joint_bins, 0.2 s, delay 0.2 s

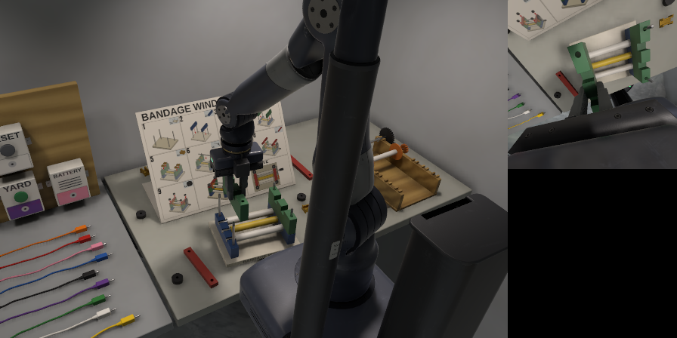R joints -18 16 118 0 46 26, 337 92 174, 0 -1 -100, -12 -99 1, 20. Torso joints 582. Base. Camera -409 462 851, 71 -39 -59, -46 -89 4

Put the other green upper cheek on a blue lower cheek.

123 131 127 129 124 132 1 128 128 128 128
